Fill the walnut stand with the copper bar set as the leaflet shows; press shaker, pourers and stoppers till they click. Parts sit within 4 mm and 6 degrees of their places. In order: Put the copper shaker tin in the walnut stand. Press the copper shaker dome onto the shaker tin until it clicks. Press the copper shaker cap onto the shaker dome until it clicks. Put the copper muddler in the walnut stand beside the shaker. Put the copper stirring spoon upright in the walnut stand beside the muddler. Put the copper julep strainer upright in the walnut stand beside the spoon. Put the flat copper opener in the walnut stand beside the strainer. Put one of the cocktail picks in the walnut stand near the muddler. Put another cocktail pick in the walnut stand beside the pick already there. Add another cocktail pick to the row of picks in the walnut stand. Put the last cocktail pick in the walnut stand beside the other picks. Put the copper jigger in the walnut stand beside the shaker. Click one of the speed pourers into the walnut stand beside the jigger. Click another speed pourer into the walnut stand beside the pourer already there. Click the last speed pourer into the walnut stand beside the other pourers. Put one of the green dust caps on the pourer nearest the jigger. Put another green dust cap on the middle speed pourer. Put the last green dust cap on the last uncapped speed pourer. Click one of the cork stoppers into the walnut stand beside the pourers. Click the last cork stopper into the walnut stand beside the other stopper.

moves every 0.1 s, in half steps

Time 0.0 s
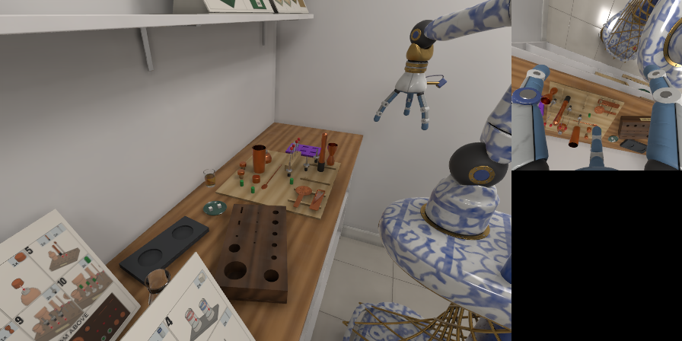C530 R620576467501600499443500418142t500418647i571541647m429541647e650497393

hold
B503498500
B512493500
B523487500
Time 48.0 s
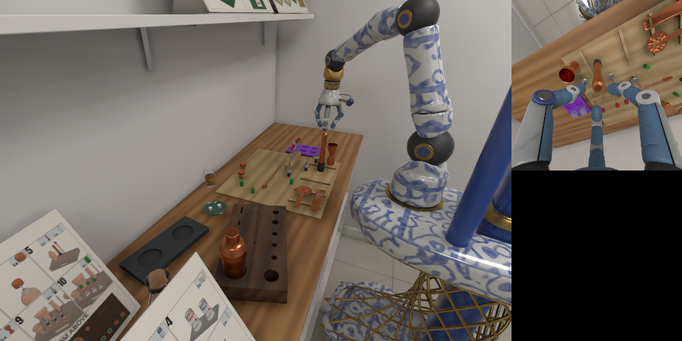C530 R570599513500600500402500482039t500473647i524514646m476514647e600501445

hold
hold
hold
R498508498
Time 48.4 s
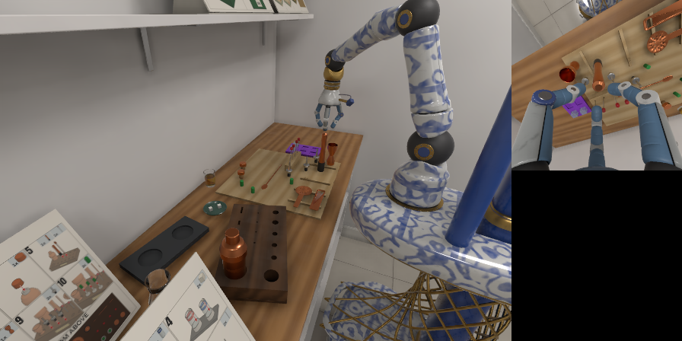C530 R571599513500600500402500482039t500473647i524514646m476514647e600501445

R497516496
R497524496
R497528496e483506506
R498532498
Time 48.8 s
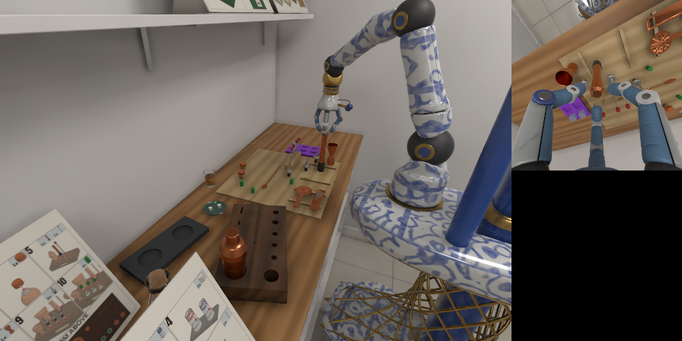C530 R570604512500600500402500482039t500473647i524514646m476514647e599502446

R498530498
R500526500
R500520500
R500512500
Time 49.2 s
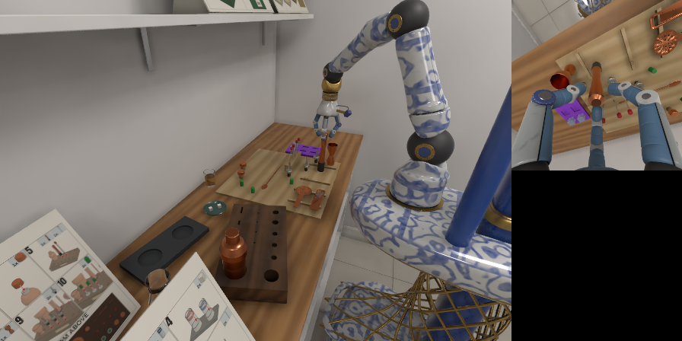C530 R570609512500600500402500482039t500473647i524514646m476514647e596503448

hold
hold
hold
Rt500505500i496498500m504497500
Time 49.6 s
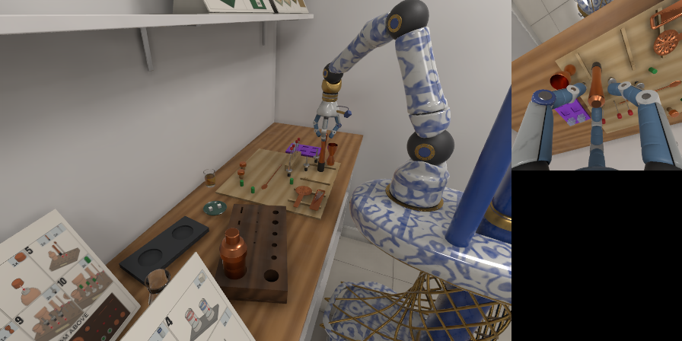C530 R570610512500600500402500482038t500473647i524514646m477514647e596503448

hold
Rt500505500i496498500m504497500
Rt500505500i496497500m505498500
Rt500505500i496497500m505498500
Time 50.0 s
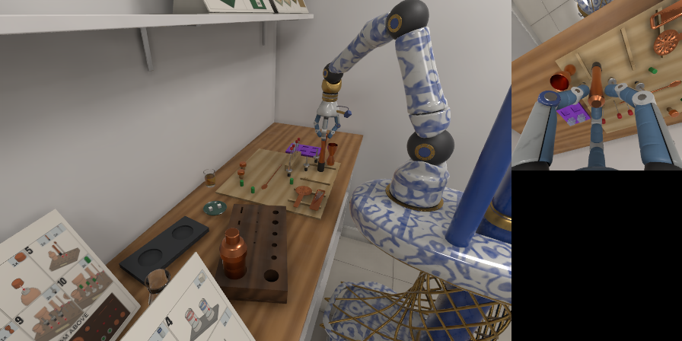C530 R570610512500600500402500482026t500480647i519511647m482511647e596503448

Rt500505500i496497500m505498500
Rt500505500i496498500m505497500
Rt500501499i499500499m501499499
Rt500505498i494497497m506496497
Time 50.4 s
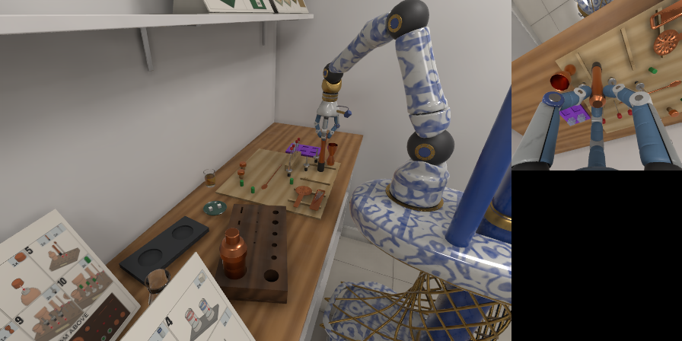C530 R570609512500600500402500482021t500482647i517510647m484510647e596503448

Rt500509496i489493494m511493494
Rt500511495i486492493m514492492
hold
hold
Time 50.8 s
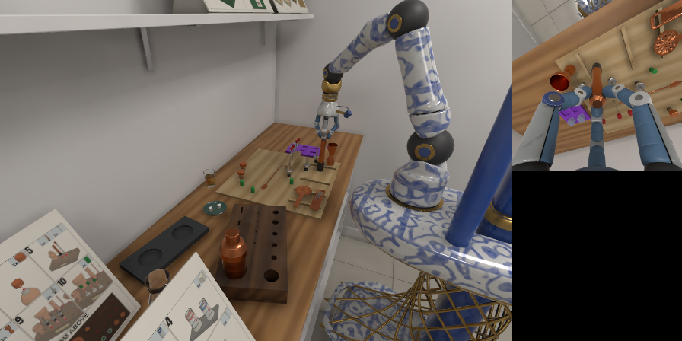C530 R570610512500600500402500482018t500483646i516509646m486509646e596503448

hold
R500484500
R497466494
R485442478
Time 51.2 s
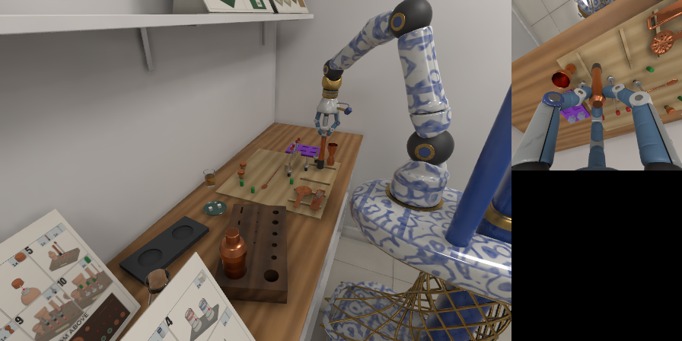C530 R569605512500600501402500482018t500483646i516509646m486509646e597502447

R472428457
R457428437
R447440424
R440452415
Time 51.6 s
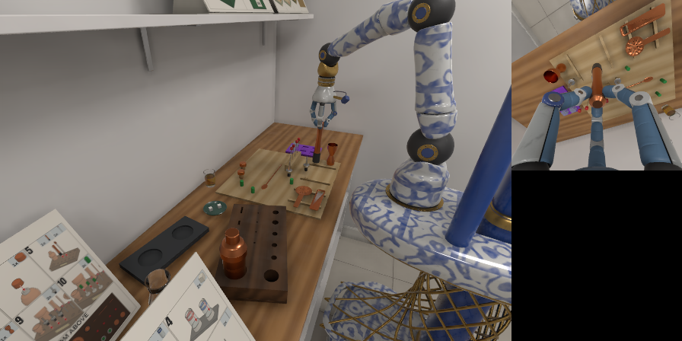C530 R560591498500600501402500482018t500484646i516509646m486509646e604498437

R437460410
R437466408
R435470406
R435474406
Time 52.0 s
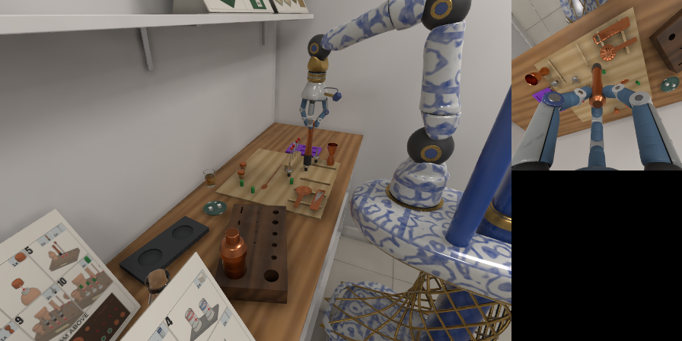C530 R547584479500600502402500482018t500483646i516509646m486509646e608497430

R435476406
R435478406498500502500
R433482406
R433484406
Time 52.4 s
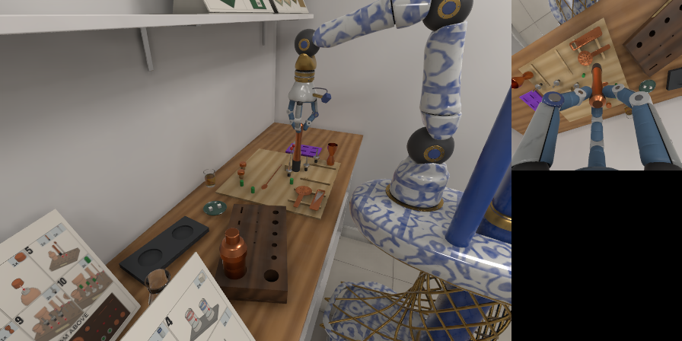C530 R533580459500600502402500483018t500483646i516509646m486509646e607497428

R435486406
R435488406
R435492406
R435494406
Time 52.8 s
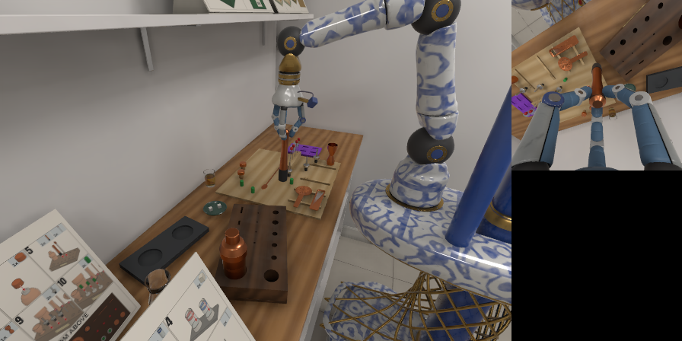C530 R519578439500600502402500483018t500484646i516509646m486509646e599498426

R435496406
R433498406498500502500
R433500406
R435504406
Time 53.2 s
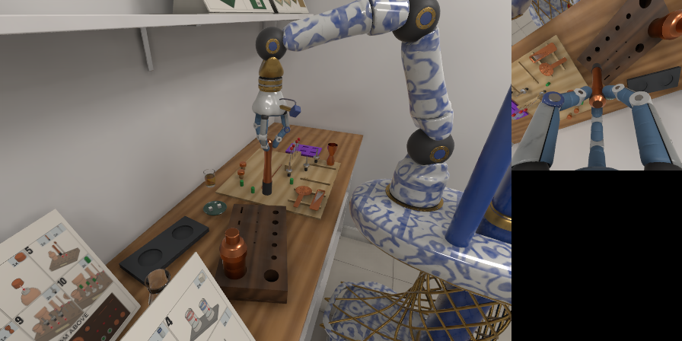C530 R505578419500600502402500483018t500484646i516509646m486509646e588502423

R434508404
R435514406
R435520408
R436528412e434548457
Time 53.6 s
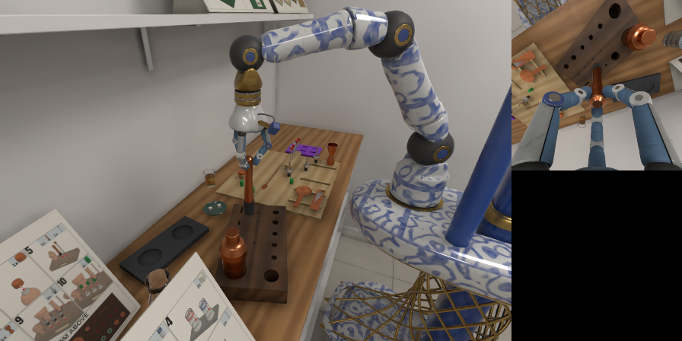C530 R492581399500600502402500483018t500484646i516509646m486509646e573509417

R441540419e438552456
R455552437
R470556460t500510495m512493494
R485546482
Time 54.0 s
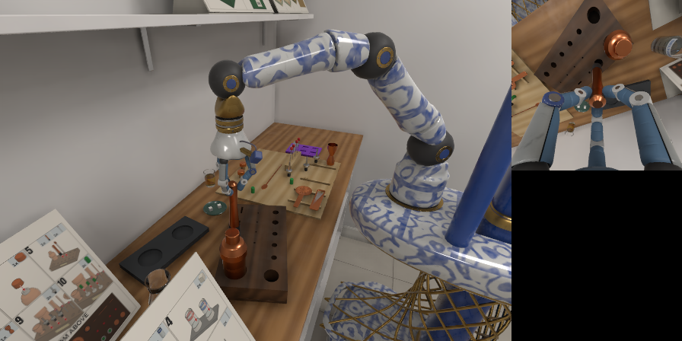C530 R483592387500600502402500483018t500484646i516509646m486509646e562519409

R493530495
R498516502
R500504502
hold
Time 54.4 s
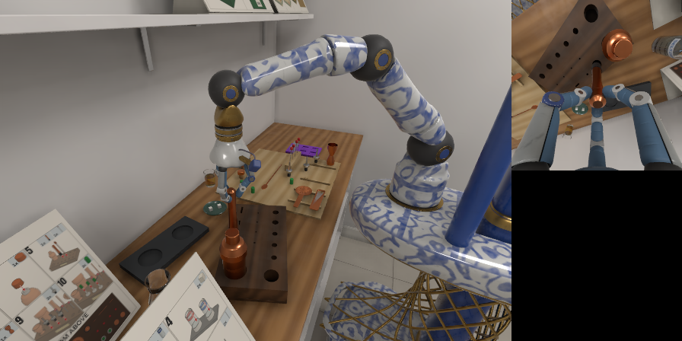C530 R483595387499600502402499483018t500484646i516509646m486509646e561520409

hold
hold
hold
hold
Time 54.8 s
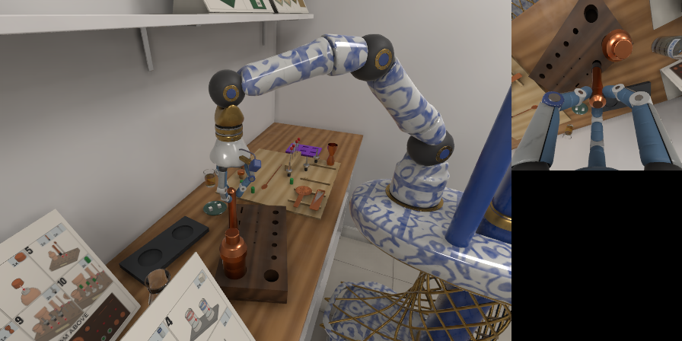C530 R483595387499600501402499483018t500484646i516509646m486509646e561520409

R500502502
R500508500
R500512500
R500514500
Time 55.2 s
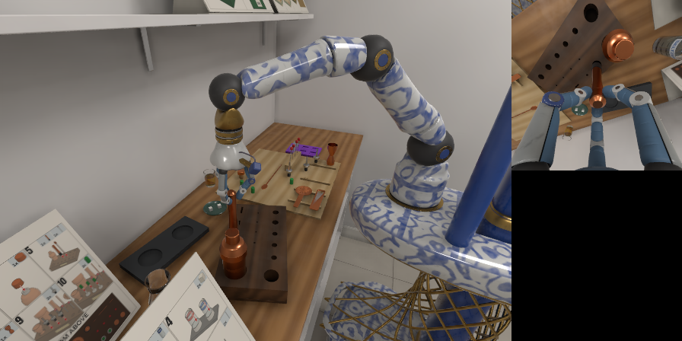C530 R483597387499600502402499482018t500484646i516509646m486509646e561520409

R500514500
R502514500498500500500
R502512500
R500508500
